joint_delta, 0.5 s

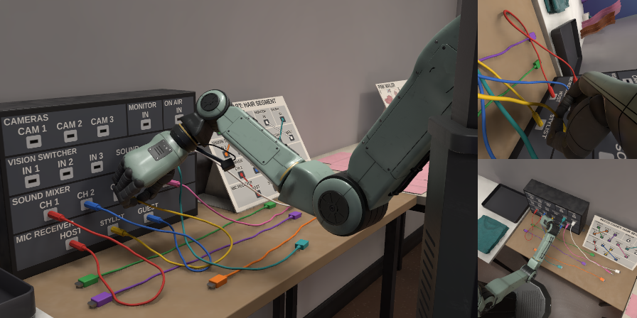R joints -55 28 89 40 -84 -100, 352 616 884, 31 54 -78, -86 50 0, 0, tips 23 44 128, 25 64 130, 8 52 88, -14 49 79. Torso joints 580. Base. Camera -597 243 1205, 96 15 -22, 16 -99 0

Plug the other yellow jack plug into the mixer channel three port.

R499523458501516488500t502521489i504482488m500500492r500501493 B500500500
